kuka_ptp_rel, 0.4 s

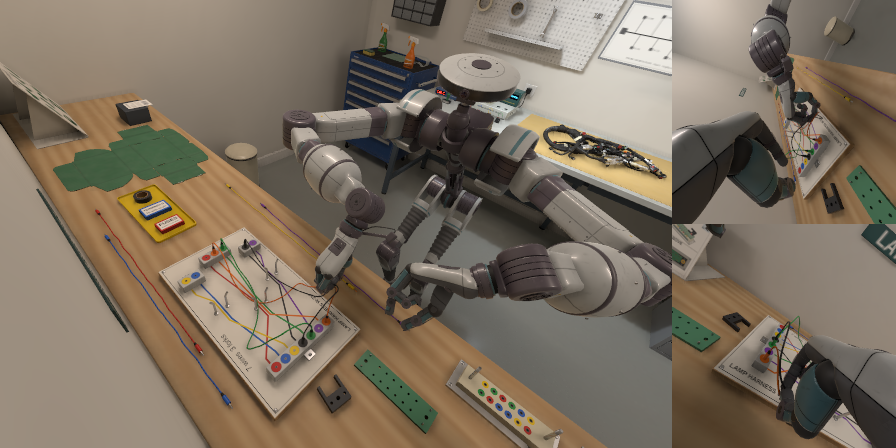R joints 122 27 -90 103 -129 81 -101, 795 45 75, 4 -1 -100, 100 0 4, 0, tips 24 51 132, 28 64 134, 9 56 79. L joints 120 62 -74 98 111 -51 -69, 824 260 225, 60 -10 -79, -1 99 -13, 10, tips 22 -36 153, 23 -79 155, 8 -54 93. Torso joints 355. Base. Camera 1207 352 777, -59 -45 -67, -68 72 11

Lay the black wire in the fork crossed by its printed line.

R: PTP_REL {A1 -1.11, A2 -0.29, A3 -0.76, A4 0.61, A5 -1.45, A6 -0.19, A7 1.35}
L: GRIP(10.5)
